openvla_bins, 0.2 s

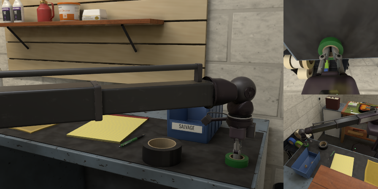R 267 179 808, 0 98 21, 45 -19 88, 10. Camera 359, 0 -98 -21

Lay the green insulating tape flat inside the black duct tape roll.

128 128 128 128 128 128 50
